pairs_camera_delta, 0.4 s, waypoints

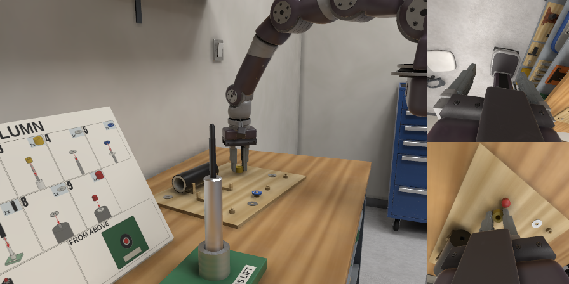R 79 75 1126, 1 96 28, 98 -6 17, 24. L 585 52 288, 2 97 22, -90 -8 43, 94. Base. Camera 356, -2 -97 -22

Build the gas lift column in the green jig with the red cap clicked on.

R: position x=-6 y=-46 z=-48 rotation rx=-0.2 ry=-5.5 rz=-1.1 grip=-23 | L: position x=+0 y=+0 z=+0 rotation rx=+0.0 ry=+0.0 rz=+0.1 | base forward=+0 left=+0 turn_left=+0.0
